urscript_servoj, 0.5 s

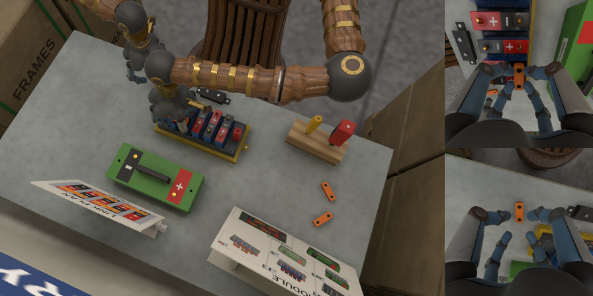R joints 50 81 -99 133 77 -90 27, 484 -145 907, 0 0 -100, 54 84 0, 53, tips 0 -36 179, 36 0 179, 0 37 179, -36 0 179. L joints 28 90 -95 108 88 -85 -55, 615 20 955, 0 1 -100, 70 71 1, 32, tips 0 27 178, 26 0 178, 1 -25 178, -26 1 178. Torso joints 302. Base. Camera 941 303 1897, -29 -12 -95, -38 92 0
servoj([0.8692, 1.4073, -1.7255, 2.3238, 1.3412, -1.5699, 0.4686]) # right
rq_move(185) # right
set_thumb([0.000, -0.036, 0.179]) # right
set_index([0.036, 0.000, 0.179]) # right
set_middle([0.000, 0.037, 0.179]) # right
set_ring([-0.036, 0.000, 0.179]) # right
servoj([0.4901, 1.5758, -1.6620, 1.8796, 1.5397, -1.4882, -0.9599]) # left
rq_move(213) # left
set_thumb([0.000, 0.027, 0.178]) # left
set_index([0.026, 0.000, 0.178]) # left
set_middle([0.001, -0.025, 0.178]) # left
set_ring([-0.026, 0.001, 0.178]) # left
set_torso([0.302])
set_base([0.000, 0.000, 0.0000])

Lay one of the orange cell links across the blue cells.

set_thumb([0.000, -0.037, 0.179]) # right
set_middle([0.000, 0.036, 0.179]) # right
set_ring([-0.037, 0.000, 0.179]) # right
servoj([0.4901, 1.5643, -1.6714, 1.8799, 1.5251, -1.4818, -0.9582]) # left
rq_move(208) # left
set_thumb([0.000, 0.029, 0.178]) # left
set_index([0.029, 0.000, 0.178]) # left
set_middle([0.001, -0.028, 0.178]) # left
set_ring([-0.028, 0.001, 0.178]) # left
set_base([0.000, 0.000, 0.0002])
